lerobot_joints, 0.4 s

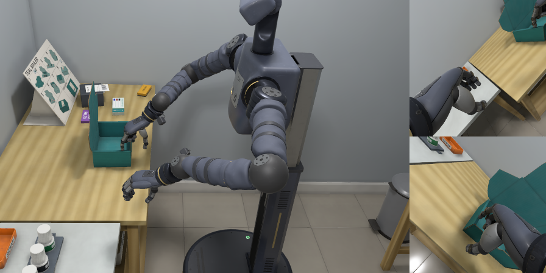R joints 41 40 -69 115 19 -71 60, 487 -104 892, 4 1 -100, 98 21 4, 50, tips 15 2 124, 13 92 125, 6 44 74, -10 40 66, -22 39 59. L joints 99 82 -131 129 20 -30 68, 448 280 965, 20 -8 -98, -92 34 -21, 39, tips 15 -20 125, 21 -74 125, 5 -74 125, -13 -75 122, -28 -76 109. Torso joints 772. Base. Camera 396 1326 1880, -11 -83 -54, -99 9 7
{"right_j1.pos": 41.0, "right_j2.pos": 39.8, "right_j3.pos": -68.8, "right_j4.pos": 115.3, "right_j5.pos": 18.7, "right_j6.pos": -71.4, "right_j7.pos": 59.7, "right_grip.pos": 53, "right_thumb_x.pos": 15.2, "right_thumb_y.pos": 2.4, "right_thumb_z.pos": 124.3, "right_index_x.pos": 13.4, "right_index_y.pos": 92.3, "right_index_z.pos": 125.1, "right_middle_x.pos": 6.1, "right_middle_y.pos": 43.5, "right_middle_z.pos": 74.0, "right_ring_x.pos": -9.9, "right_ring_y.pos": 40.5, "right_ring_z.pos": 65.9, "right_little_x.pos": -21.7, "right_little_y.pos": 38.9, "right_little_z.pos": 59.5, "left_j1.pos": 99.5, "left_j2.pos": 81.7, "left_j3.pos": -130.9, "left_j4.pos": 129.0, "left_j5.pos": 19.9, "left_j6.pos": -30.2, "left_j7.pos": 67.5, "left_grip.pos": 41, "left_thumb_x.pos": 14.8, "left_thumb_y.pos": -20.0, "left_thumb_z.pos": 124.6, "left_index_x.pos": 21.2, "left_index_y.pos": -74.5, "left_index_z.pos": 125.1, "left_middle_x.pos": 4.5, "left_middle_y.pos": -73.9, "left_middle_z.pos": 125.2, "left_ring_x.pos": -12.8, "left_ring_y.pos": -74.8, "left_ring_z.pos": 121.6, "left_little_x.pos": -27.5, "left_little_y.pos": -76.4, "left_little_z.pos": 109.5, "t1.pos": 771.6, "forward.pos": 0.0, "left.pos": 0.0, "turn_left.pos": 0.0}

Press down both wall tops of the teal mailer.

{"right_j1.pos": 40.2, "right_j2.pos": 39.3, "right_j3.pos": -69.6, "right_j4.pos": 112.5, "right_j5.pos": 19.7, "right_j6.pos": -70.2, "right_j7.pos": 59.0, "right_grip.pos": 51, "right_thumb_x.pos": 15.1, "right_thumb_y.pos": 2.8, "right_thumb_z.pos": 124.8, "right_index_x.pos": 16.1, "right_index_y.pos": 88.9, "right_index_z.pos": 125.3, "right_middle_x.pos": 6.1, "right_middle_y.pos": 43.5, "right_middle_z.pos": 74.1, "right_ring_x.pos": -10.0, "right_ring_y.pos": 40.5, "right_ring_z.pos": 65.9, "right_little_x.pos": -21.5, "right_little_y.pos": 39.0, "right_little_z.pos": 59.5, "left_j1.pos": 99.6, "left_j2.pos": 81.0, "left_j3.pos": -130.8, "left_j4.pos": 128.4, "left_j5.pos": 20.6, "left_j6.pos": -30.1, "left_j7.pos": 67.5, "left_grip.pos": 41, "left_thumb_x.pos": 14.8, "left_thumb_y.pos": -19.8, "left_thumb_z.pos": 124.6, "left_index_x.pos": 21.2, "left_index_y.pos": -74.8, "left_index_z.pos": 125.2, "left_middle_x.pos": 4.5, "left_middle_y.pos": -74.6, "left_middle_z.pos": 125.5, "left_ring_x.pos": -12.8, "left_ring_y.pos": -74.7, "left_ring_z.pos": 121.6, "left_little_x.pos": -27.6, "left_little_y.pos": -77.1, "left_little_z.pos": 109.2, "t1.pos": 770.1, "forward.pos": 0.0, "left.pos": 0.0, "turn_left.pos": 0.0}
